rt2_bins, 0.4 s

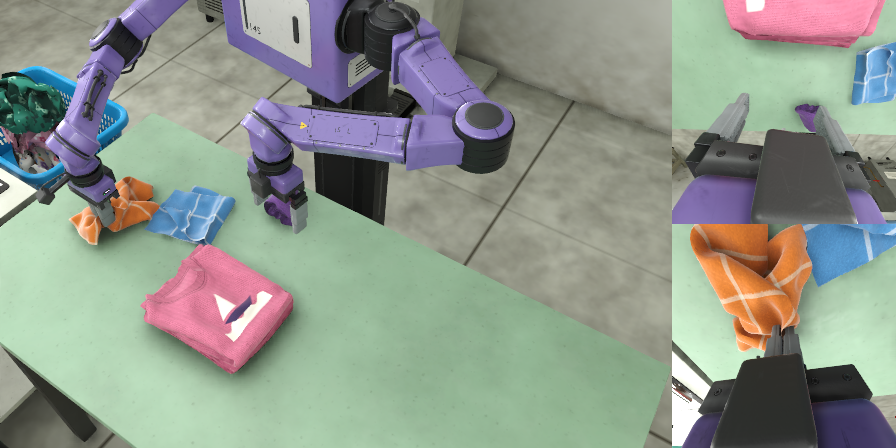R 557 -110 849, 0 0 -100, -11 99 0, 6. L 368 232 962, 0 0 -100, -2 -100 0, 94. Base. Camera 878 828 1835, -48 -43 -76, -66 75 0

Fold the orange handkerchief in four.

0 128 136 121 129 128 128 200 128 128 128 128 128 128 0 128 128 128
